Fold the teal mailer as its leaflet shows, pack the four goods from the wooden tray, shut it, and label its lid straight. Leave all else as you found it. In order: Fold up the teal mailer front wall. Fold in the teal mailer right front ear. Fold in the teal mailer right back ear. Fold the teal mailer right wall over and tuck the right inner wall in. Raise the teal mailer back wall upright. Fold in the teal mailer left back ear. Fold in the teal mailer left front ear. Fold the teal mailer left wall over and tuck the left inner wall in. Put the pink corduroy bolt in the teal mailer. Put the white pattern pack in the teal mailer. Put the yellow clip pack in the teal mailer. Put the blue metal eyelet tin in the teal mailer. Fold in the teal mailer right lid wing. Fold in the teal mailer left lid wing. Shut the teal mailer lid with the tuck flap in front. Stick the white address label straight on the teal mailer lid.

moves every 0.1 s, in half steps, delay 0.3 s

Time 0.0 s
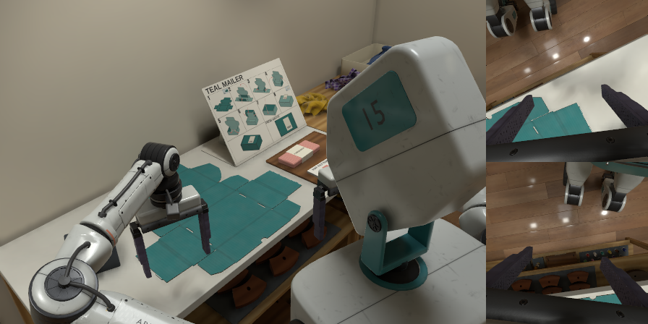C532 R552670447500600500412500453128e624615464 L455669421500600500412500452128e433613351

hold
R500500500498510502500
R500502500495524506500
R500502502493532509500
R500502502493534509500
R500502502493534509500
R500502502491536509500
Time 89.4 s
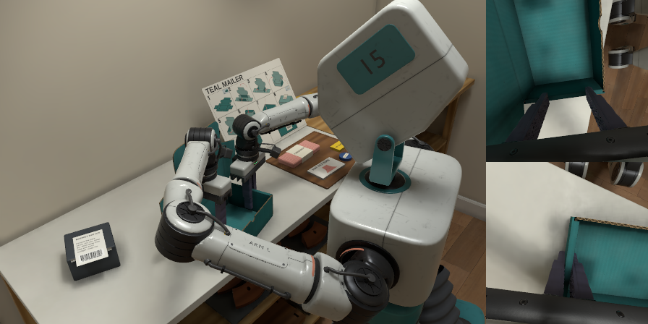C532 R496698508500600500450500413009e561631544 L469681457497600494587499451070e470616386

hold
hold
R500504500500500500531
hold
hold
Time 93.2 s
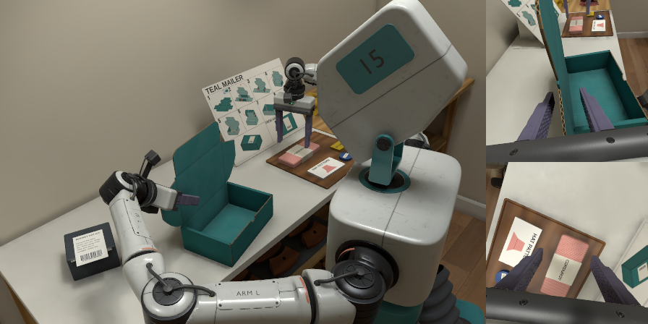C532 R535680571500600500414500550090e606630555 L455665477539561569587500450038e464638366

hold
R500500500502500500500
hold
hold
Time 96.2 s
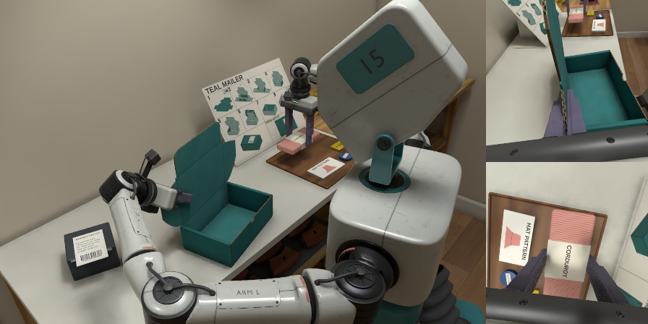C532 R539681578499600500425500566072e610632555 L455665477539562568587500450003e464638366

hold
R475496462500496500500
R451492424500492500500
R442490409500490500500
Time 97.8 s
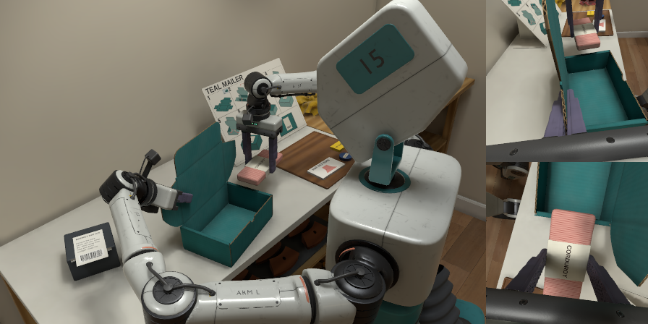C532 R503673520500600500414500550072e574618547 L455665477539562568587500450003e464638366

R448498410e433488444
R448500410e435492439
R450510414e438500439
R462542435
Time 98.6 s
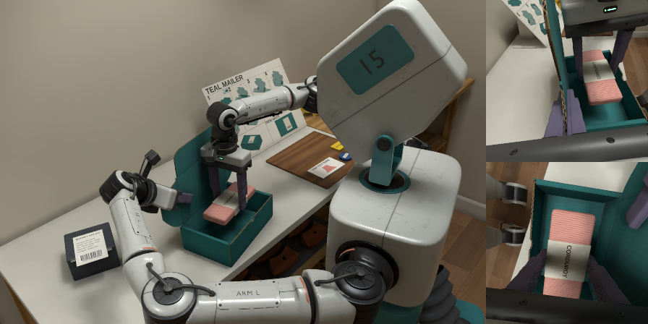C532 R481680484501600500413501550072e545616525 L455665477539561568587500450003e464638366

R500538502500500500512
R500516502
hold
hold
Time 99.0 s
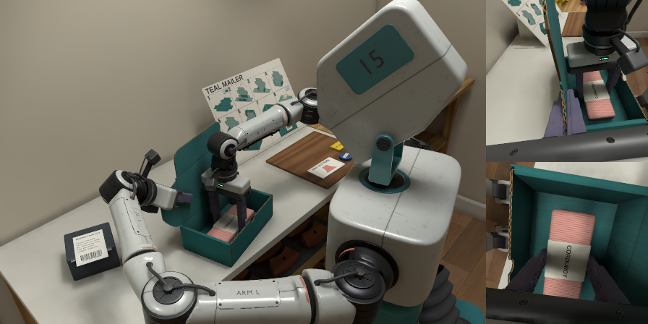C532 R480698482500600500413500550072e542625526 L455665477539562568587500450003e464638366

R500492500
R502454504
R507416509
R514402519500504500500
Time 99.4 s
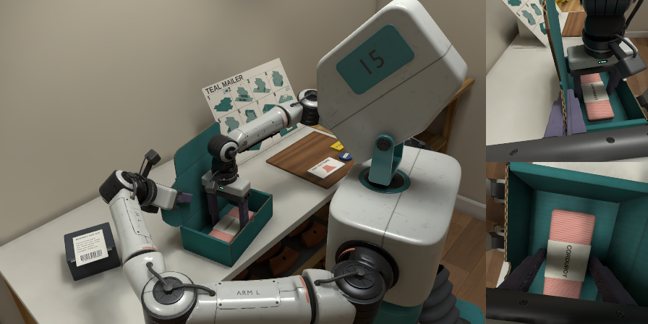C532 R481699483500600500413500550084e542626526 L455665477539562568587500450003e464638366

R525410530500506500500e533454515
R543438552500506500500e549466536
R556466569500508500500e565484553
R565486577500508500500
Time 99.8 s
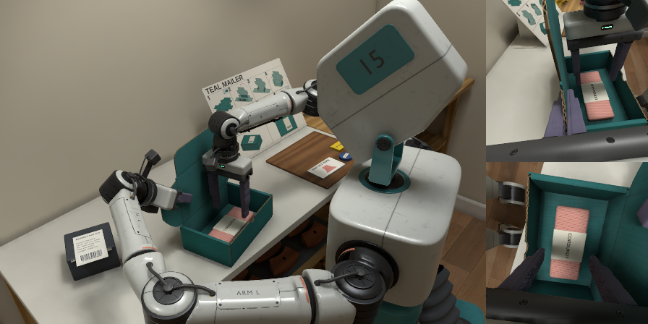C532 R483682486500600500414500551084e545619527 L455665477539562568587500450003e464638366

R567496578500508498504
R567500580500508498500
R567500580502508498500
R569500578502508498500
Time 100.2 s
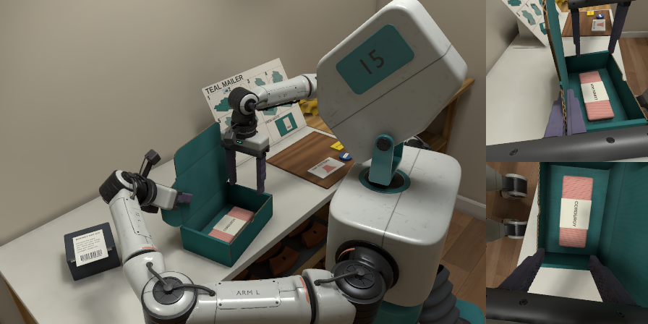C532 R496674501499600500417499556084e559615537 L455665477539562568587500450003e464638366

R569502576500508498500e583514535
R573506574500508498500e587514529
R576508570500506498500
R580510563502506500500
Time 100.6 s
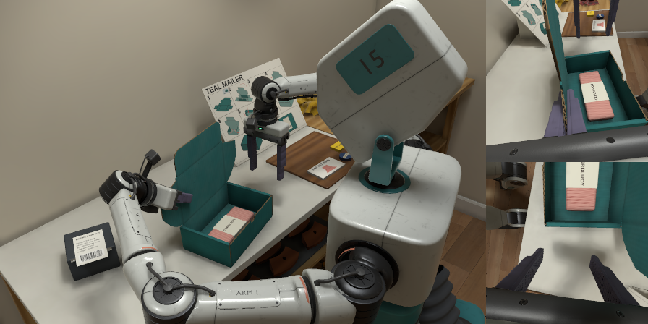C532 R511675519499600500421500561088e577618548 L455665477539562568587500450003e464638366

R582514561502508500500
R583514559500508498500
R583514559500508498500
R583514559500508498500
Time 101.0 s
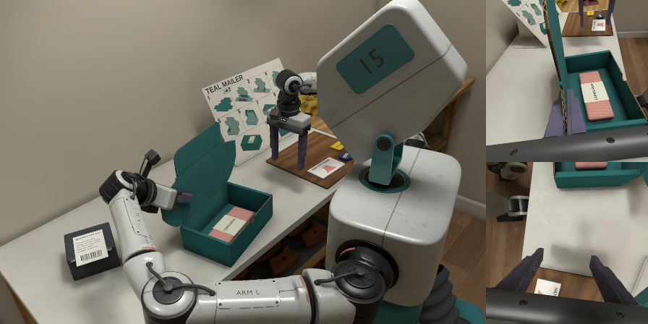C532 R528677534499600500424499565088e597623554 L455665477539562568587500450003e464638366

R584514561502508498500
R583514559502508498500
R579514553500508498500
R547508534
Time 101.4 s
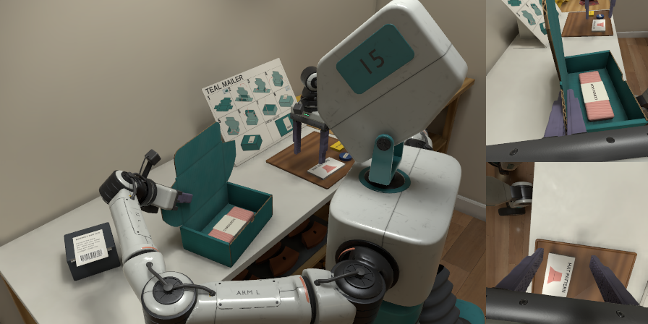C532 R547680547499600499428500570088e617633554 L455665477539562568587500450003e464638366

R515502511
R500500500
hold
R500506502500500500497
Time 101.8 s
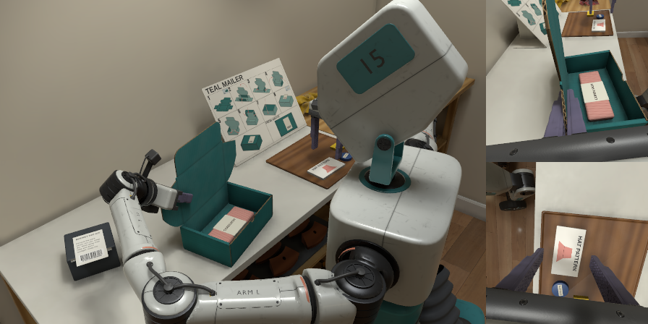C532 R561682556499600499432500573088e631640550 L455665477539562568587500450003e464638366

R503528508
R507552511
R507564511
R505562508
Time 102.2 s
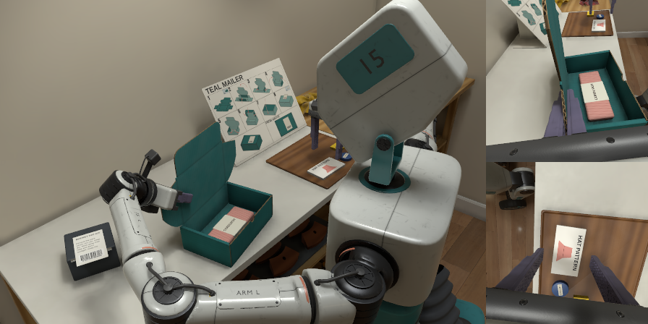C532 R561683557500600500432500573088e631641550 L455665477539562568587500450003e464638366

R502548504502500500497
R500532500
R500514498500500500497
R500504500
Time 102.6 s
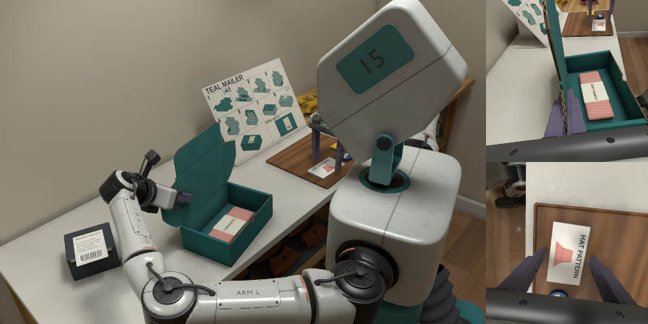C532 R562697559500600499432501573082e635644549 L455665477539562568587500450003e464638366

hold
R500500500500500500497
hold
R500500500500500500497
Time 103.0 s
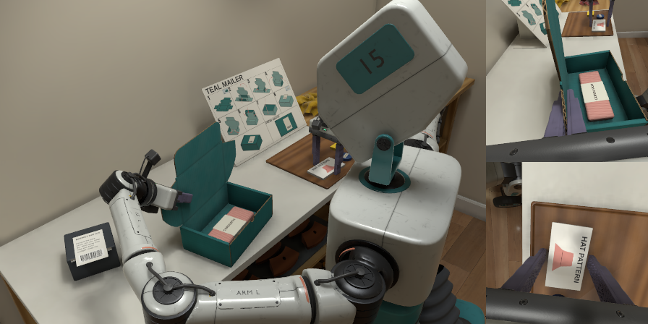C532 R562700558500600500432500573079e635644549 L455665477539562568587500450003e464638366

hold
R500500500500500500497
hold
R500500500500500500497
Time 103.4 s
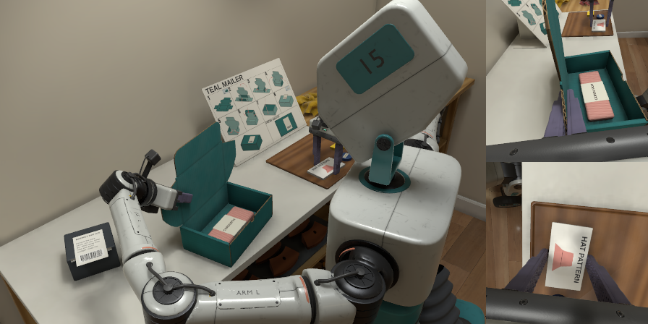C532 R562700558500600500432500573073e635644549 L455665477539562568587500450003e464638366

hold
R500492500
R500454500
R495416494
R486404477
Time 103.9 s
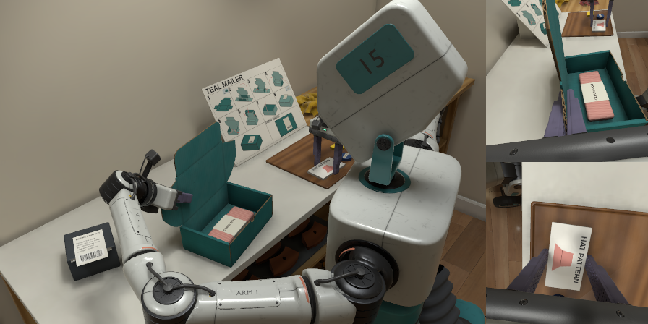C532 R562700558500600500432500573069e635644549 L455665477539562568587500450003e464638366

R481416466
R486450475
hold
hold
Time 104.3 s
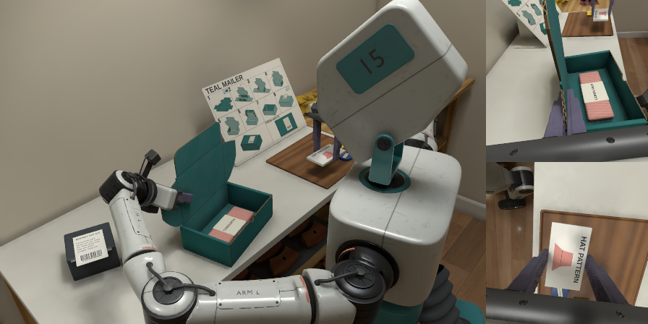C532 R560682555500600500432500573069e632641550 L455665477539561569587500450003e464638366

hold
hold
hold
R462496481500494500500
R422492463500488500500
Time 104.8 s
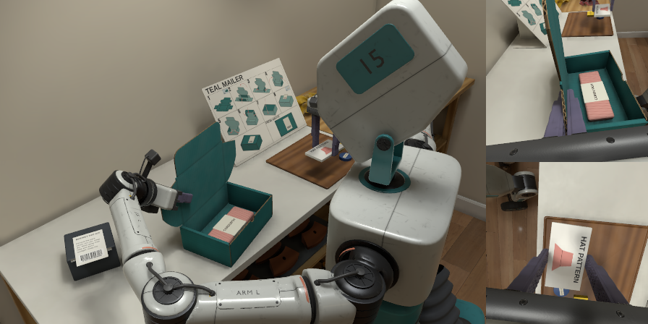C532 R559678553500600500432500573069e628639551 L455665477539561569587500450003e464638366

R408490456500486500500
R410490458500486502500
R410488460500486502500
R412490457500486500500e414468499
